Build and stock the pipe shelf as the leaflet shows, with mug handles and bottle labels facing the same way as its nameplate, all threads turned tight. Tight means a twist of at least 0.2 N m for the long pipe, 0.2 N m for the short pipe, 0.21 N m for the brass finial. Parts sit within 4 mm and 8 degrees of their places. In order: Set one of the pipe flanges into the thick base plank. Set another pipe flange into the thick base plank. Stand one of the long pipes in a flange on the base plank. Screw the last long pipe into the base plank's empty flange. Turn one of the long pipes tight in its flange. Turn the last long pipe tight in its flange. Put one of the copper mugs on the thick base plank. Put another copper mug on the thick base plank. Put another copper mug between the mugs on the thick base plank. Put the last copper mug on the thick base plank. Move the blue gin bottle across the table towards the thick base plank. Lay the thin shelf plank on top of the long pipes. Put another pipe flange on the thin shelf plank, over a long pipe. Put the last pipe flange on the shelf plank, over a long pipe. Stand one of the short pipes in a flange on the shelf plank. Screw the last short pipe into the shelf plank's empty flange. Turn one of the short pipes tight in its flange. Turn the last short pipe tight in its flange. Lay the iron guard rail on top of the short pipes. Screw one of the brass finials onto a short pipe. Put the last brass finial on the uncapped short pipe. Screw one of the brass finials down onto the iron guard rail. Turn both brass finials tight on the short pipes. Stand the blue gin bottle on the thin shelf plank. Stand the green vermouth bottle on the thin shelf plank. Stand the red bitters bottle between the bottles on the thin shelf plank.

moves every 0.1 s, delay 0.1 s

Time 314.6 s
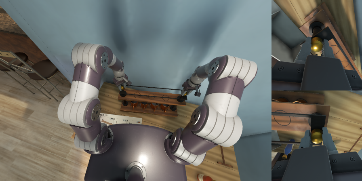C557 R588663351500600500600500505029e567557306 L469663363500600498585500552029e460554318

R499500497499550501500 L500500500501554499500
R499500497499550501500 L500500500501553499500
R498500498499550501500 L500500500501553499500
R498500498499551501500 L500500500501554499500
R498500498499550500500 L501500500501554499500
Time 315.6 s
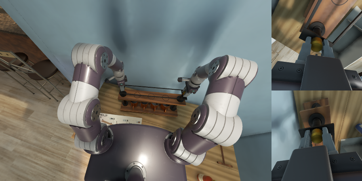C557 R588663351499600500479500402029e567557306 L469663363500600499518499402029e460554318

R498500499499550500500 L501500499500554499500
R498500499499550500500 L501500499501553500500
R498500499500551500500 L501500499501554500500
R498500500500551500500 L501500499501554499500
R499500500500550500500 L501500499500554499500
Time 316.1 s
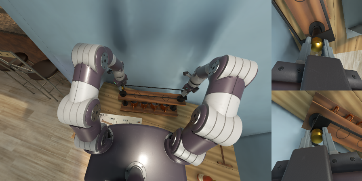C557 R588663351500600500410500457029e567557306 L469663363500600500428500430029e460554318

R499500500500546500500 L501500499500550499500
R499500500500530500500 L500500499501532499500
hold
hold
hold
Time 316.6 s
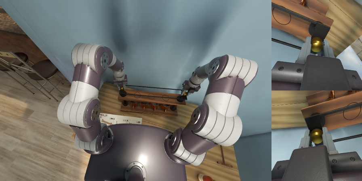C557 R587663351500600500402500519029e567557306 L469663363500600500400500490029e460554318

R499499499500500500500
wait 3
R499499499500500500510 L500500499500500499510
hold
L500500499
R500499499 L500499499500500500500
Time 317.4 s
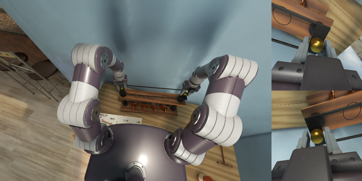C557 R587663351500600500402500519039e567557306 L469663363501600500400501490039e460554318

R500499499500491500500 L499499499500492500500
R500500500500470500500 L499499499500471500500
R499500500500452500500 L499500499500452500500
R499500499500445500500 L500499499500445500500
R499499499500444500500 L500499499500444500500
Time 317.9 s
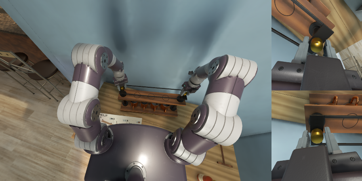C557 R587663351500600500402500481039e567557306 L469663363501600500411501454039e460554318

R499499499500444500500 L499499499500444500500
R499499499500444500500 L499500499500444500500
R500499499500443501500 L499500499500443500500
R500499499500444501500 L499499499500444500500
R500499499501443500500 L500499499500444500500
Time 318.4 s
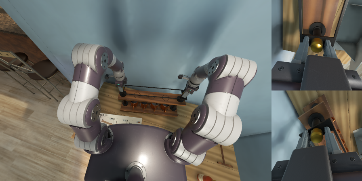C557 R587663351500600500465500406039e567557306 L469663363500600500493500400039e460554318

R499499499501443500500 L500499499500443500500
R499499499500443500500 L499499498500443499500
R499499499500444500500 L499499499500444499500
R499499499500444500500 L499500499500444500500
R500499499500444499500 L499500499500445500500
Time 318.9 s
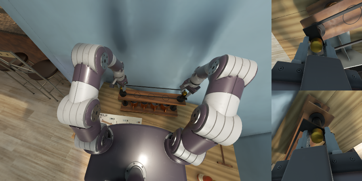C557 R587663351500600500563500423039e567557306 L469663363500600500582500443039e460554318

R500499499500444499500 L499499499500445500500
R499499498500443500500 L499499499500443500500
R499499498500444500500 L500499499500444500500
R499499499500444500500 L500499499500444500500
R499499499500444500500 L499499499500444500500
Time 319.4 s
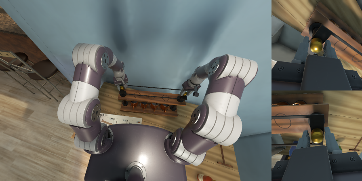C557 R587663351500600500599500514039e567557306 L469663363499600500591501540039e460554318

R499500499500444500500 L499500499501444499500
R500500499500444500500 L499500498501444499500
R500499499501444500500 L500499498500444500500
R499499499501443500500 L500499499500443500500
R499499498500443500500 L500499499500443500500
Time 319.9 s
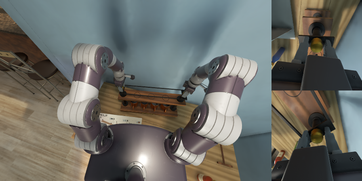C557 R587663351499600500540500592039e567557306 L469663363500600499514501599039e460554318

R499499498500443499500 L499499499500444500500
R500499499501444499500 L499499499500445500500
R499499499501443500500 L499499499500444500500
R499499499500452500500 L500499499500452500500
R500499499500473500500 L500499499501473500500
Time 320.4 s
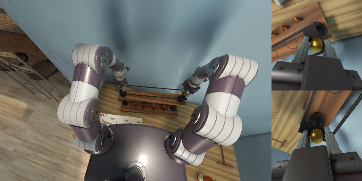C557 R587663351500600501442499581039e567557306 L469663363500600499423501563039e460554318

R500499499 L500500499501491500500
hold
R499499499500500500477 L499499499500500500477
L499499499
hold
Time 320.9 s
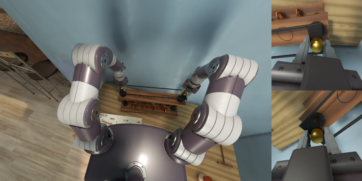C557 R587663351499600500424499565029e567557306 L469663363500600500409501542029e460554318

hold
R499499499500509500500 L500499499500509500500
R499499499500530500500 L500499499500530500500
R499499499500548500500 L500499499500548500500
R499499499500556500500 L499499499500556500500
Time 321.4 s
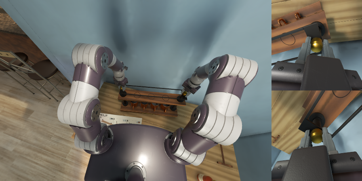C557 R587663351500600500445499583029e567557306 L469663363500600499425501566029e460554318

R499499499500556500500 L499499499500556500500
R499499499500557500500 L499499499500557500500
R499499499500557500500 L499499499500557500500
R499499499500557500500 L499499499500557500500
R499499499500556500500 L499499499500556500500
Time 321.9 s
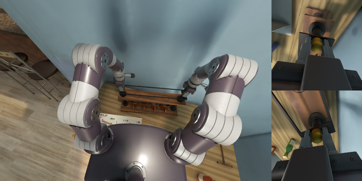C557 R587663351500600501543499590029e567556306 L469663363500600499518501598029e460554318

R499499499500556500500 L499499499500556500500
R499499499500557501500 L499499500500557500500
R499499499500556501500 L499499500501556500500
R499499499500556500500 L499499500501556500500
R499499499500556500500 L499499500500556500500
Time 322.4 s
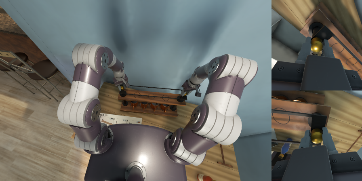C557 R587664351500600501599500510029e567556307 L469663363500600500593500536029e460554318

R499499499500557501500 L500499500500556500500
R499499499500557501500 L500499500501557500500
R499499499500556501500 L500499500501556500500
R499499499500557501500 L500499500501557500500
R499499499500556501500 L500499500501556500500
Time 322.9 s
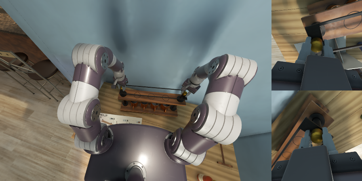C557 R588664351500600500560500420029e567557307 L469664363500600500579500438029e460554318

R499499499500556500500 L500499500501556500500
R499499499500557500500 L500499500501557500500
R499499499500557500500 L500499500501557500500
R499499499500557500500 L500499500501557500500
R499499499500556500500 L500499499501556500500
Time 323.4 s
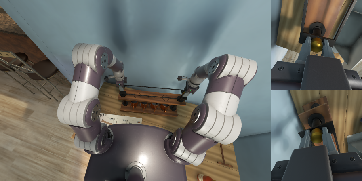C557 R588664351500600500462500407029e567557307 L469664363501600500488500401029e460554318

R499499499500556500500 L500499499501556500500
R499499499500557500500 L500499499501556500500
R499499499500556500500 L500499499501556500500
R499499499500556500500 L500499499501556500500
R499499499500548500500 L500499499500548500500
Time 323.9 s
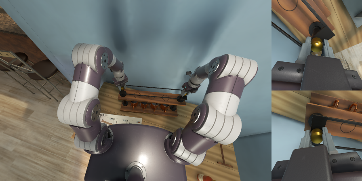C557 R587664351499600500401499484029e567557307 L469664363500600500409500459029e460554318

R499499499500527500500 L500499499500527500500
R499499499500508500500
L500499499500501499500
hold
hold
hold
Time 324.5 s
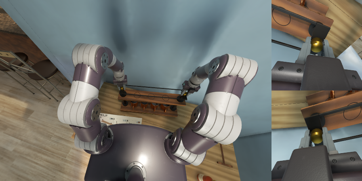C557 R587664351500600500402500518029e567557307 L469664363500600499400500492029e460554318

R499499499500500500510 L500499499500500500510
hold
hold
hold
R499499499500491500500 L499499499500491499500
R499499499500470500500 L499499499500470499500
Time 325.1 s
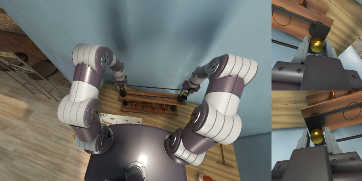C557 R587664351499600500402499519039e567557307 L469664363500600499400500492039e460554318

R500499499501452500500 L499499499500452500500
R500499499501445500500 L499499498500444501500
R500499499500444500500 L500499498500444500500
R499499499500443500500 L500499499500444500500
R499499499500444500500 L499500499500444500500
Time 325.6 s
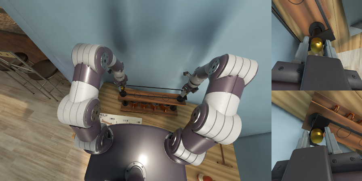C557 R587664351500600500418500443039e567557307 L469663363501600500436500423039e460554318

R499499499500444500500 L499500499500444500500
R499499499500444500500 L499499499500444500500
R499499499501443500500 L500499499500443500500
R500499498501444500500 L500499499500443500500
R500499498500444500500 L499499498499444500500
